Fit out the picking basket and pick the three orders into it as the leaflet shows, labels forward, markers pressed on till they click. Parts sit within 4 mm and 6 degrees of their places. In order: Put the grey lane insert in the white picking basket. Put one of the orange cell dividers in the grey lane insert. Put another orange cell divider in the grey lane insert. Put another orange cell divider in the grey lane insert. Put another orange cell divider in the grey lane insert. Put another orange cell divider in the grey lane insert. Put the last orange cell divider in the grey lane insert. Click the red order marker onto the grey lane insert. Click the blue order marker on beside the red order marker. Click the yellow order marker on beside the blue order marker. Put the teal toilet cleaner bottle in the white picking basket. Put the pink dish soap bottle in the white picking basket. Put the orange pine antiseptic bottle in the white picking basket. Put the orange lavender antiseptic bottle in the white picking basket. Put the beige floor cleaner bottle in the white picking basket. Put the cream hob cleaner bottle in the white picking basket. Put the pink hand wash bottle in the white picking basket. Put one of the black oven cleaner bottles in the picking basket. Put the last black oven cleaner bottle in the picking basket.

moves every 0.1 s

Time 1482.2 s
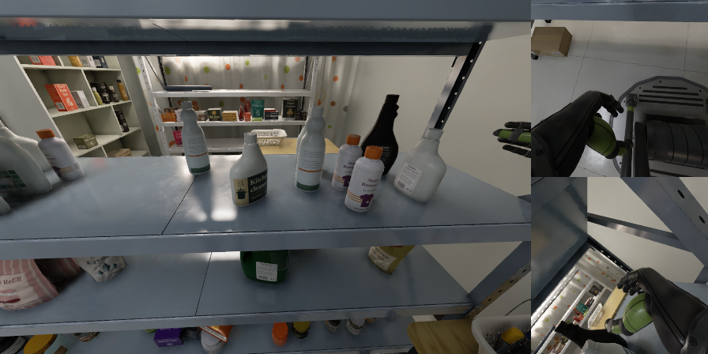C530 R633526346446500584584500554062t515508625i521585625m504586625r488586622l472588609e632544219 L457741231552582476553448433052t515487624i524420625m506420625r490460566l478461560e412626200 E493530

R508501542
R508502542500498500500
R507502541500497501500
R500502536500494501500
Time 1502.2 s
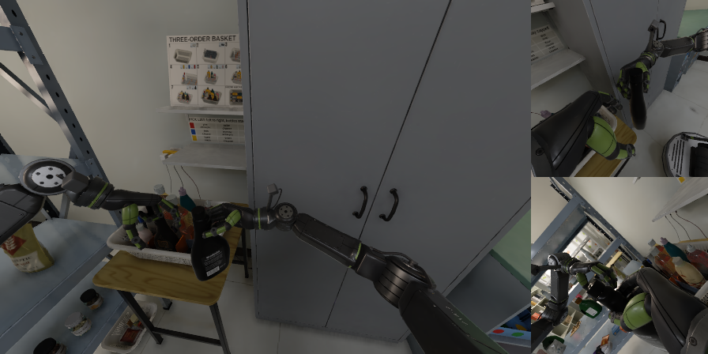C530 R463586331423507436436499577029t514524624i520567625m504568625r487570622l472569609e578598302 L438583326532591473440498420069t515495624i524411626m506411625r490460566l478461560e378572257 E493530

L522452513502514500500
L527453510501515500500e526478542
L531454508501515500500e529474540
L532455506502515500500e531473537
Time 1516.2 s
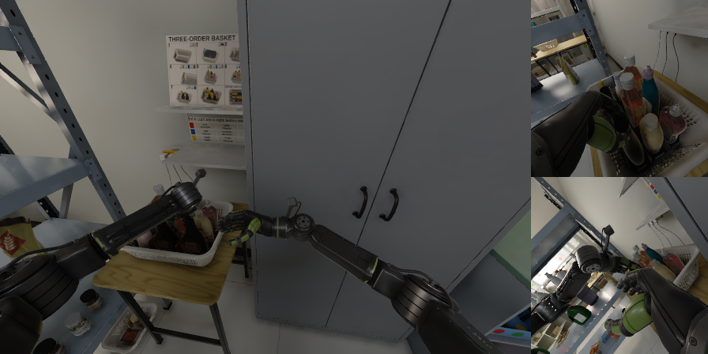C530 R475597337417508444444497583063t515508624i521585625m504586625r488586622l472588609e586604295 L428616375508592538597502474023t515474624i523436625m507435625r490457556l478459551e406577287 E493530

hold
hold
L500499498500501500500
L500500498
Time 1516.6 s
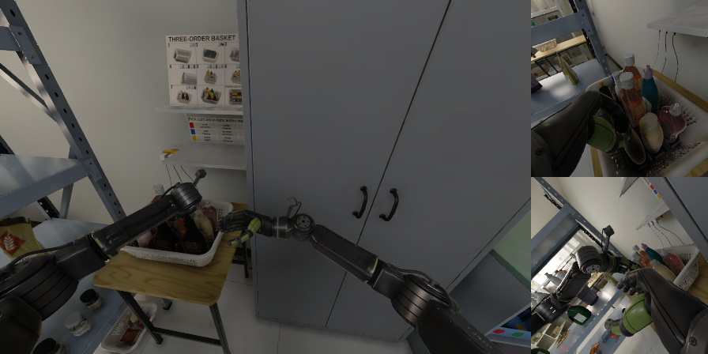C530 R475597337417508444444497583063t515508624i521585625m504586625r488586622l472588609e586604295 L428617375508592538596502473023t515474624i523436625m507435625r490457556l478459551e406577287 E493530

L501501497
L501501498
L500501498500500501500
hold
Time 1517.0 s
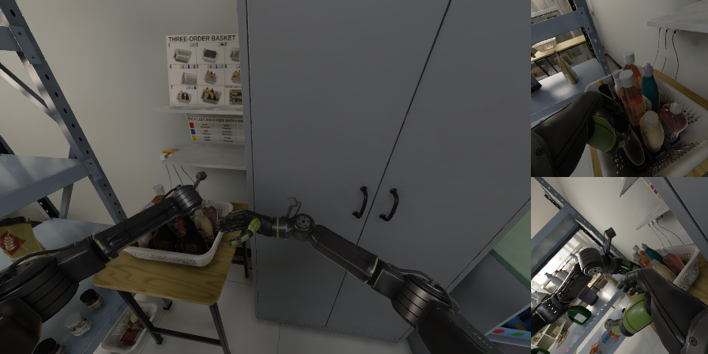C530 R475597337417508444444497583063t515508624i521585625m504586625r488586622l472588609e586604295 L428618375508592537596503473023t515474624i523436625m507435625r490457556l478459551e406578287 E493530

hold
L501498499
L501499499
hold
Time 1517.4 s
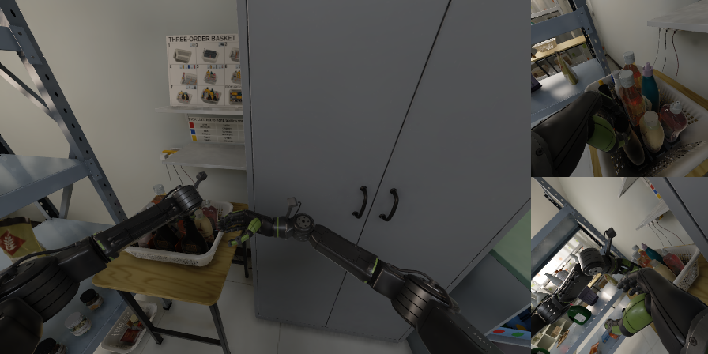C530 R475597337417508444444497583063t515508624i521585625m504586625r488586622l472588609e586604295 L428618375508592538596503473023t515473624i523435625m507435625r490457556l478459551e406578287 E493530

L500499498
hold
hold
hold
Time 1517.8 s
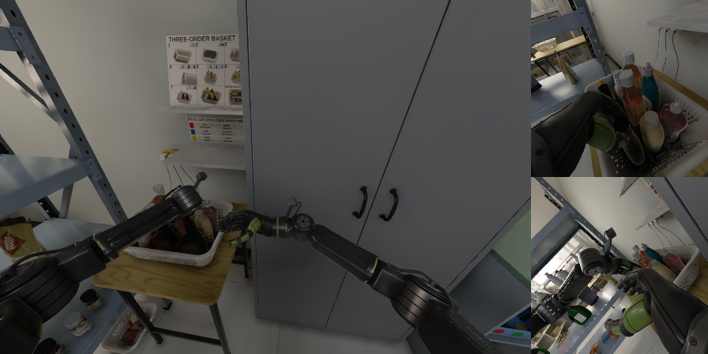C530 R475597338417508444444497583063t515508624i521585625m504586625r488586622l472588609e586604295 L428618375508592538596503473023t515473624i523436625m507435625r490457556l478459551e406578287 E493530

hold
L500500499
L500501499
hold
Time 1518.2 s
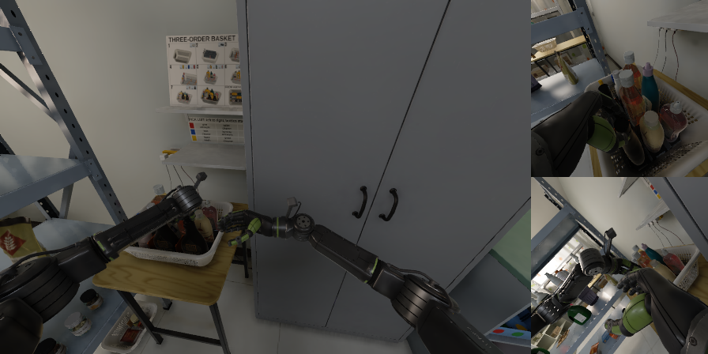C530 R475597338417508444444497583063t515508624i521585625m504586625r488586622l472588609e585604295 L428619376508592538596503473023t516474624i523436625m507435625r490457556l478459551e405578287 E493530

hold
Lt501489497i499506498m499505498
Lt500499500i500501500m500501500
Lt500502500i500498500m500498500
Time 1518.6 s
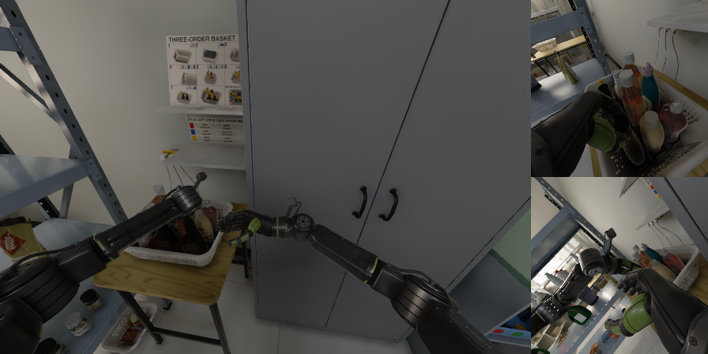C530 R475597338417508444444497583063t515508624i521585625m504586625r488586622l472588609e585604295 L428619376508592538596503473025t516475624i524435626m506435625r490457556l478459551e406578287 E493530

Lt500504500i500496500m501496500
Lt500508500i500490500m500490500r500501502l500501501
L501500499t499511500i500487500m500488500r500502504l500501503
Lt499506500i500491500m499492500r500501503l501502507
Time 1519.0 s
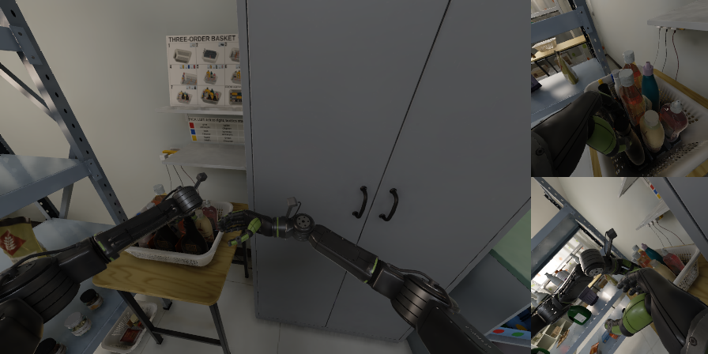C530 R475597338417508444444497583063t515508624i521585625m504586625r488586622l472588609e586604295 L428619375508592537596503473045t515484624i524423626m507424625r490459559l478460553e406579287 E493530

Li500497500r500501506
Lr500501505l500500503
Lr500500504l500500502
L500493498r500500502l500500502
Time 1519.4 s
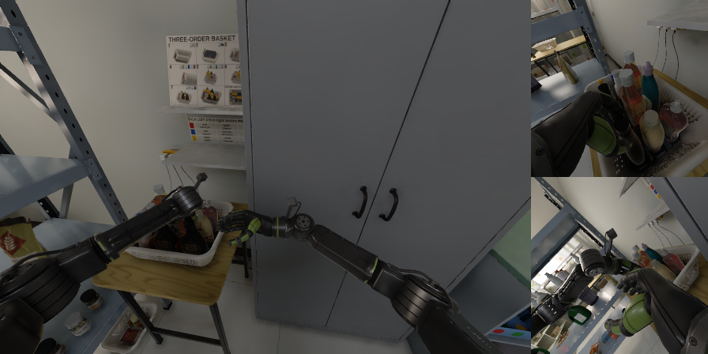C530 R475597338417508444444497583063t515508624i521585625m504586625r488586622l472588609e586604295 L428619375508592537596503473047t515485624i524422626m506422625r490459564l478461558e406579287 E493530

L500483497r500500502e498490501
L500476497
L499476497
L499481497
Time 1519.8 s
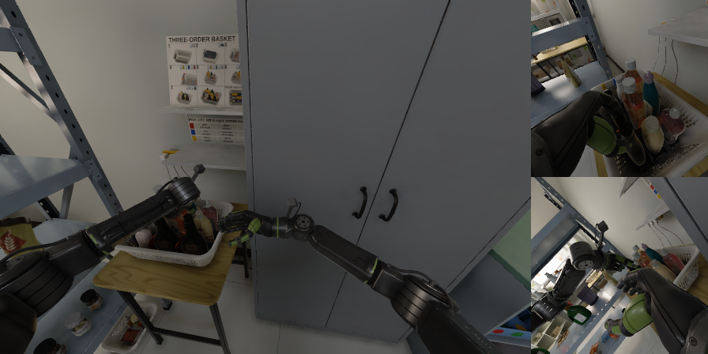C530 R475597338417508444444497583063t515508624i521585625m504586625r488586622l472588609e585604295 L428610375508592538596503473047t515485624i524422626m506422625r490459566l478461559e404575287 E493530

L500490498
hold
hold
L501498502499504502500t500504500i500496500m500496500
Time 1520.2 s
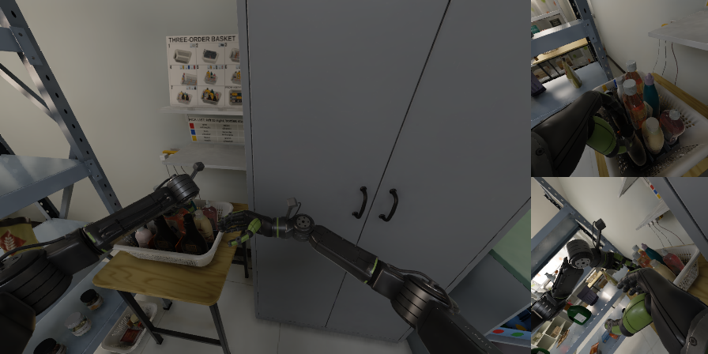C530 R475597338417508444444497583063t515508624i521585625m504586625r488586622l472588609e585604295 L428609375508593537596503472047t515485624i524422626m506422625r490459566l478461559e404574287 E493530

L502497505497508504500
L503496507496509504500
L503496507497509505500
L503496507497509505500
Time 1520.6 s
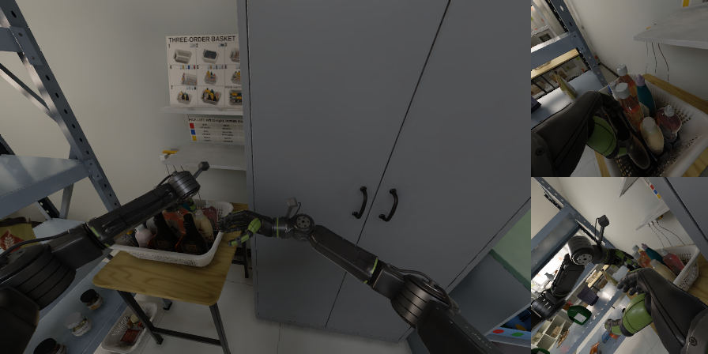C530 R475597338417508444444497583063t515508624i521585625m504586625r488586622l472588609e585604295 L429608378506595531591508459055t515488624i524419626m506418625r490459566l478461559e406572288 E493530

L503496507497510505500
L503496507496510505500
L503497507496509505500
L503499507497509505500
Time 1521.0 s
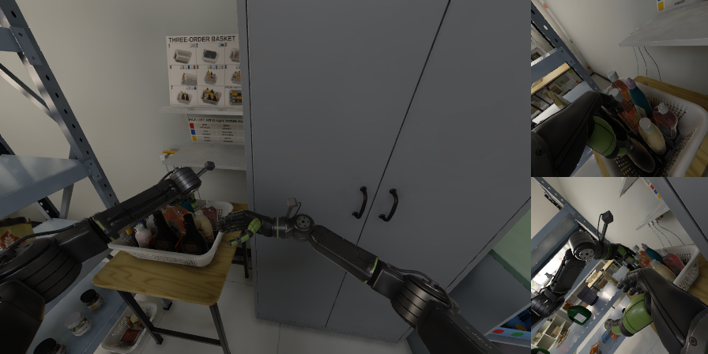C530 R475597338417508444444497583063t515508624i521585625m504586625r488586622l472588609e585604295 L430607381503597524583511446055t515488624i524419626m506418625r490459566l478461559e408570290 E493530

L503500507497510505500
L503501508497510505500
L502502508497509505500
L502503507496509505500
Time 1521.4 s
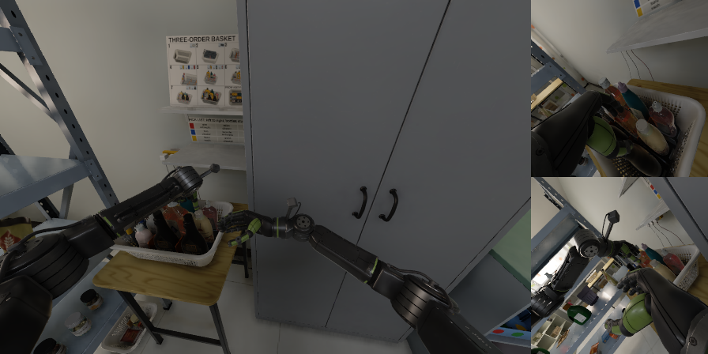C530 R475597338417508444444497583063t515508624i521585625m504586625r488586622l472588609e586604295 L431609385499598519573514433055t515488624i524419626m506418625r490459566l478461559e410569292 E493530

L503503507496510505500
L503503507497510505500e507497504
L503503507497509505500e508496504
L502503507497509505500
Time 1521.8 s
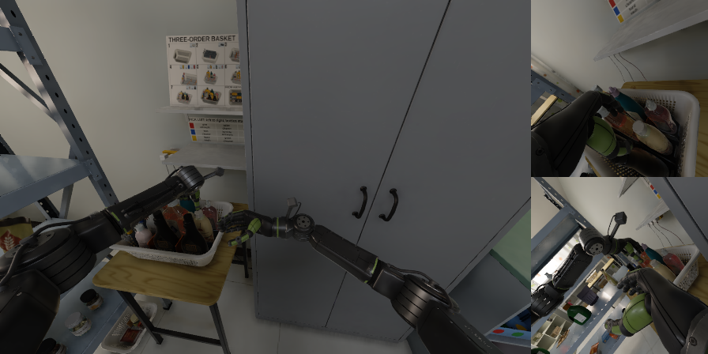C530 R475597338417508444444497583063t515508624i521585625m504586625r488586622l472588609e586604295 L432611389493599514561515422055t515488624i524419626m506418625r490459566l478461559e413568293 E493530

L502502507497510505500
L503503507496510505500
L503503507496509505500
L502503506497508504500
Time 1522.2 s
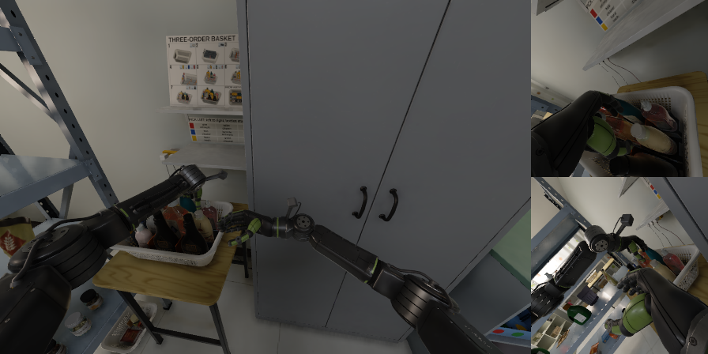C530 R475597338417508444444497583063t515508624i521585625m504586625r488586622l472588609e586604295 L433613392488599509548514413055t515488624i524419626m506418625r490459566l478461559e417567295 E493530

L502502505498507503500
L501500502499504502500
hold
hold
hold
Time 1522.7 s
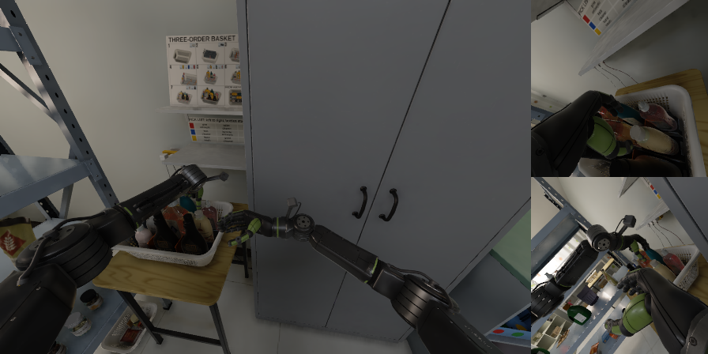C530 R475597337417508444444497583063t515508624i521585625m504586625r488586622l472588609e586604295 L433613393486599508543514411055t515488624i524419626m506418625r490459566l478461559e419567296 E493530

L500509497
L500519497
L499523497
L499521497501501501500
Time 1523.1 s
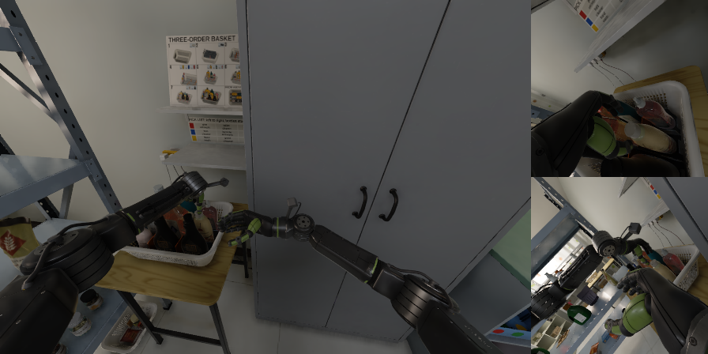C530 R475597338417508444444497583063t515508624i521585625m504586625r488586622l472588609e585604295 L433620393486599508543513411055t515488624i524419626m506418625r490459566l478461559e419571295 E493530

L498520498
L497518499500500500500
L498516500
L498513500
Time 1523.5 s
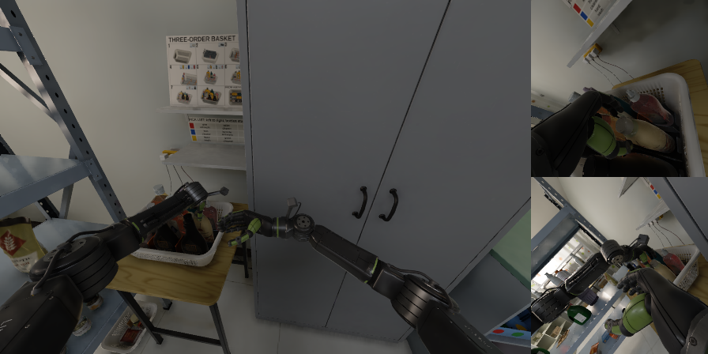C530 R475597337417508444444497583063t515508624i521585625m504586625r488586622l472588609e586604295 L432629393485599509543514411055t515488624i524419626m506418625r490459566l478461559e420575295 E493530

L499507499
hold
L500499498
hold
Lt500493500i500506500m500505500
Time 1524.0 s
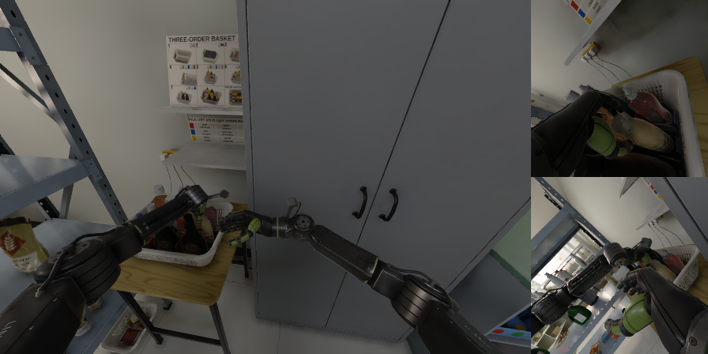C530 R475597337417508444444497583063t515508624i521585625m504586625r488586622l472588609e586604295 L431631393485599509543514411055t515488624i524419626m506418625r490459566l478461559e420576295 E493530

Lt500487500i500512500m500512500
Lt500487500i500512500
Lt500489500i500513500m500512500
Lt500491500i500506500m500510500
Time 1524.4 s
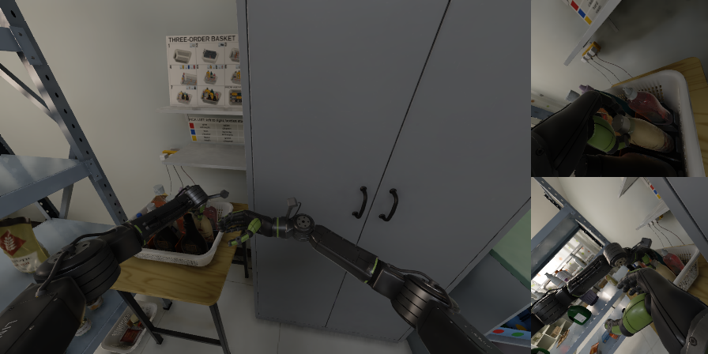C530 R475597337417508444444497583063t515508624i521585625m504586625r488586622l472588609e586604295 L431631393485599509543514411029t515475624i524431626m506431625r490459566l478461559e420576295 E493530

Lt500502500i500500499m500505500
Lt501494498i499505498m500501499
Lt502486496i499508498m500504497r500500497l501500497
Lt502488497i499507499m500503498
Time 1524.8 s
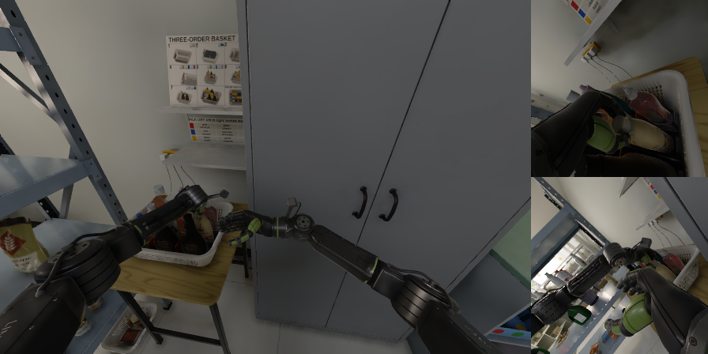C530 R475597337417508444444497583063t515508624i521585625m504586625r488586622l472588609e586604295 L431631393485599509543514411027t515475624i524433625m506433625r490459565l479461559e420576295 E493530

Lt501488497m500505498r500500497
Lt501487497i499508498r500500497l501500498
Lm500506498l501500498
Lt502487497i499509498r500500497l500500498
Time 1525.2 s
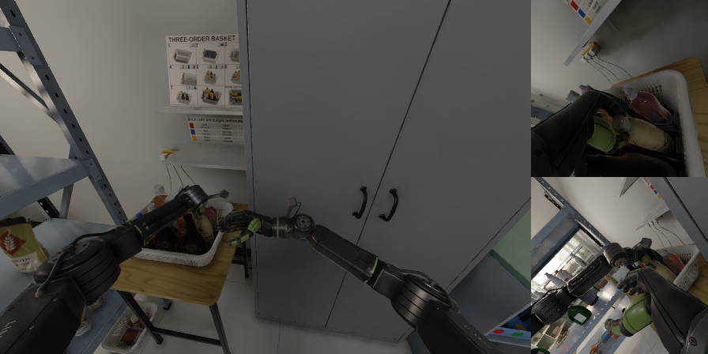C530 R475597337417508444444497583063t515508624i521585625m504586625r488586622l472588609e586604295 L431631393485599509543514411026t515474624i524433626m506433625r490460561l479461555e420576295 E493530

Lt502486497r500500497l500500498
Ll500500498
L500498499t502485496r500499498l500499498
L500497499m500507498
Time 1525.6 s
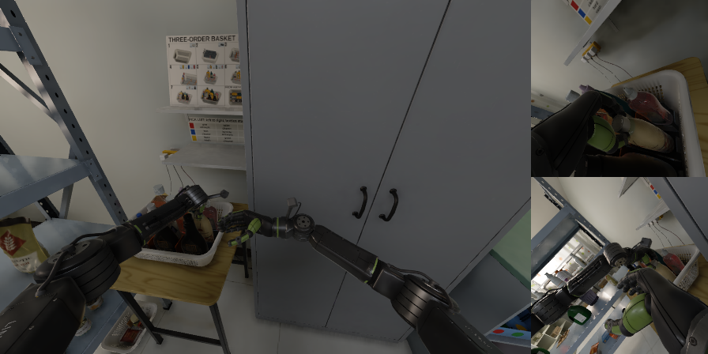C530 R475597337417508444444497583063t515508624i521585625m504586625r488586622l472588609e586604295 L431631393485599509543514411026t515474624i525433626m506433625r490460558l479460553e421576295 E493530

L501496499i498510498r499499498l500499499
L501494499t502484495i498510497m500507497r499499499l500499499
L502493499t502482495i498511497m499508497
L502492498r500498499l500499499
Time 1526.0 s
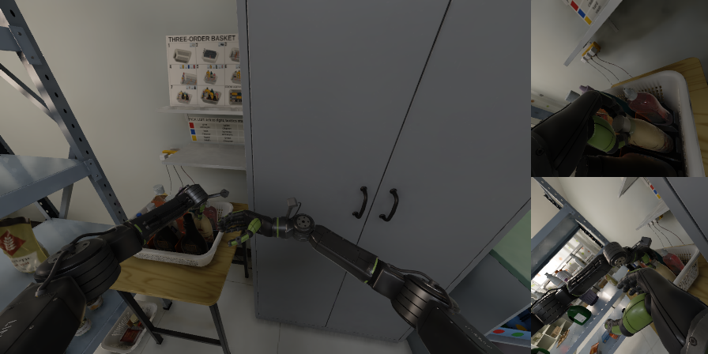C530 R475597337417508444444497583063t515508624i521585625m504586625r488586622l472588609e586604294 L432630393485599508543514411025t515474624i524433626m506433625r490458557l478459551e421576295 E493530

L502493498i498510497e502494502
Lm500507497
hold
L501495498
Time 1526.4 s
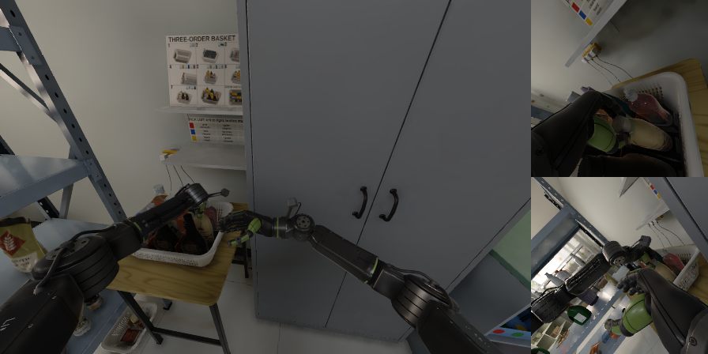C530 R475597337417508444444497583063t515508624i521585625m504586625r488586622l472588609e586604294 L432629393485599509543514411025t515474624i524434626m506434625r490457556l478458551e420574295 E493530

hold
hold
hold
L500497499
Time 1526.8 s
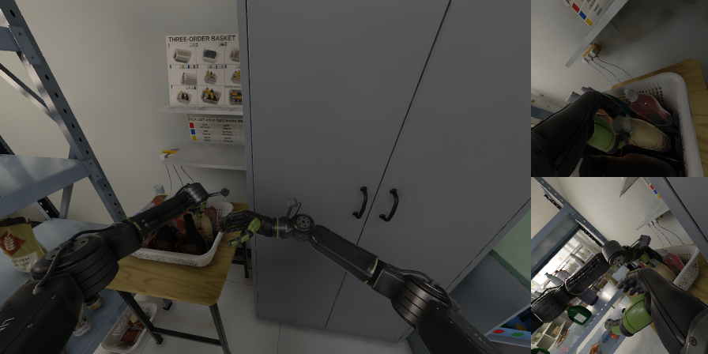C530 R475597337417508444444497583063t515508624i521585625m504586625r488586622l472588609e586604294 L432629393485599509543514411025t515474624i524434626m506434625r490457556l478458551e420574295 E493530

hold
hold
hold
hold
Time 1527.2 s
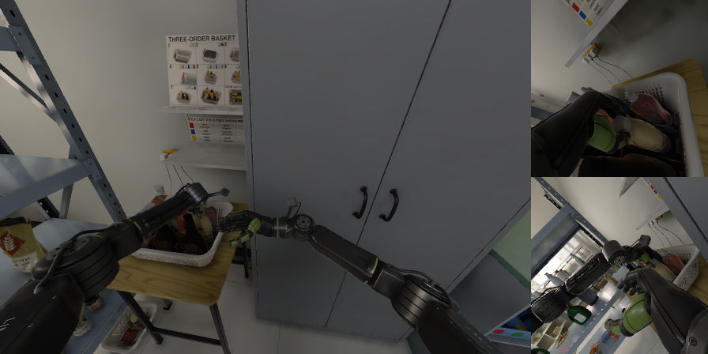C530 R475597337417508444444497583063t515508624i521585625m504586625r488586622l472588609e586604294 L432629393485599509543514411025t515474624i524434626m506434625r490457556l478458551e421574295 E493530

L501497498t501481494
L502497498500501500500
L503498498
L502498499500501500500
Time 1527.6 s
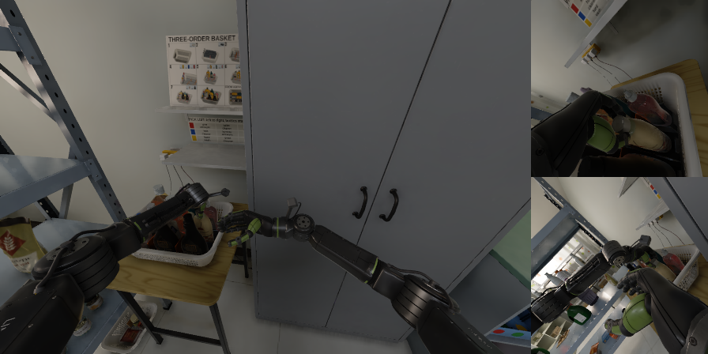C530 R475597337417508444444497583063t515508624i521585625m504586625r488586622l472588609e586604294 L433629393486599508542514410025t515474624i524433626m506434625r490457556l478458551e421574295 E493530

L502499499500502500500
L503499499
L502500498501501500500
L502501498
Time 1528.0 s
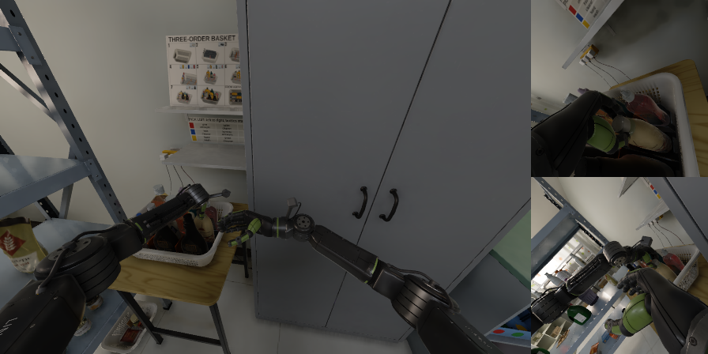C530 R475597337417508444444497583063t515508624i521585625m504586625r488586622l472588609e586604294 L434630393486599509540514410025t515474624i524433626m506434625r490457556l478458551e421575295 E493530

L500501498
L500501498t500482494
hold
hold
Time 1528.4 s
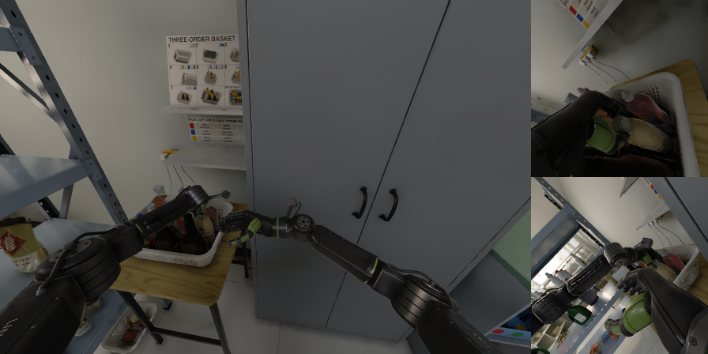C530 R475597337417508444444497583063t515508624i521585625m504586625r488586622l472588609e586604295 L433631394486599510540515410025t514474624i524433625m506433625r490457556l478458551e421576295 E493530

hold
L500497499
hold
hold
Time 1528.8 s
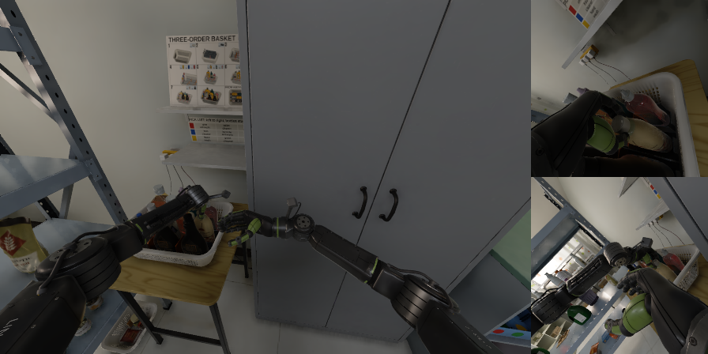C530 R475597337417508444444497583063t515508624i521585625m504586625r488586622l472588609e586604295 L433631394486599509540514410025t514474623i524433625m506433625r490457556l478458551e421575295 E493530

hold
hold
L500497498
hold
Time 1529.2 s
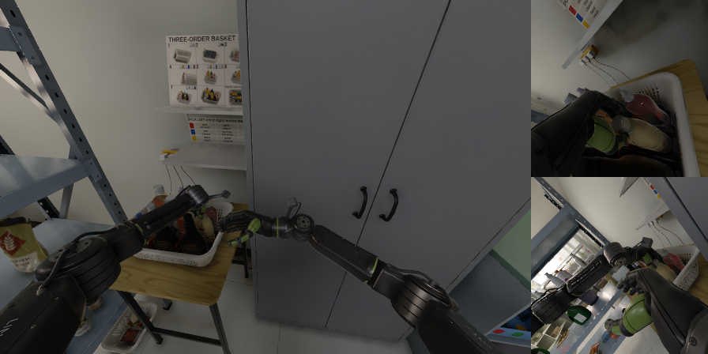C530 R475597337417508444444497583063t515508624i521585625m504586625r488586622l472588609e586604295 L433631393486599509540514410025t514474623i524433625m506433625r490457556l478458551e421575295 E493530

hold
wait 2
Lt502482495
hold
L500498498t502486497i499508498m500506498
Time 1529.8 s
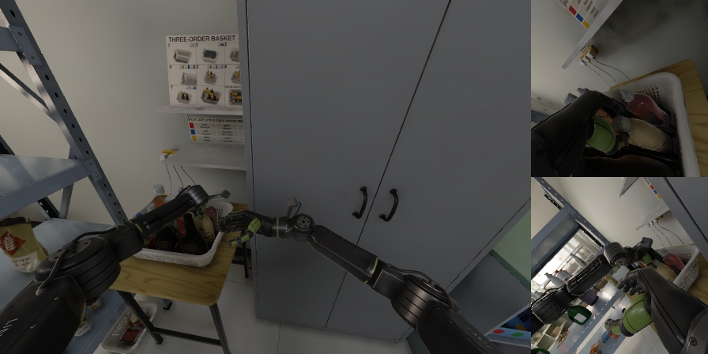C530 R475597337417508444444497583063t515508624i521585625m504586625r488586622l472588609e586604295 L433631393486599509540514410025t514474624i524433625m506433625r490457556l478458551e421575295 E493530

Lt500494499i500503499m500502499
Lt500501500i500499500m500499500
Lt500503500i500497500m500497500
Lt500504500i500495500m500495500
